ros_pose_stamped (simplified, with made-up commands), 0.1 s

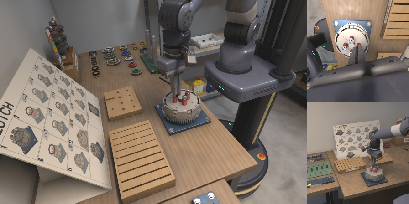R 439 187 1002, 1 1 -100, 95 31 1, 4. Base. Camera 635 631 1344, -20 -75 -63, -95 31 -8
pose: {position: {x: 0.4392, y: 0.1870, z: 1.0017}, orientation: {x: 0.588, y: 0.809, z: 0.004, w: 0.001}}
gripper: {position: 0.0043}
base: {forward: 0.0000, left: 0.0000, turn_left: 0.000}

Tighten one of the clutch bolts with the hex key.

pose: {position: {x: 0.4396, y: 0.1877, z: 0.9992}, orientation: {x: 0.698, y: 0.716, z: 0.004, w: 0.000}}
gripper: {position: 0.0003}
base: {forward: 0.0000, left: -0.0001, turn_left: 0.000}
